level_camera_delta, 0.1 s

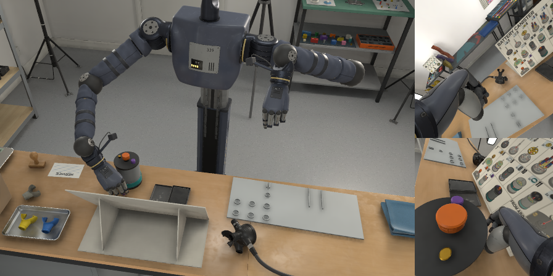R -291 1079 923, 19 97 17, 67 0 -74, 14, tips 15 26 124, 15 67 125, 6 44 74, -10 40 66, -21 39 60. L 211 740 911, 0 100 0, 27 0 96, 0, tips 21 -44 80, 17 -48 124, 6 -43 74, -10 -40 66, -22 -38 60. Base. Camera 1112, 2 66 75, 100 -3 0

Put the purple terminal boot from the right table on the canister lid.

R501502499500500500501t501499500i500500500m500500500r500500501l500500500 L500500500t500500500i500500500m500500500r500500500l500500500 B500500500
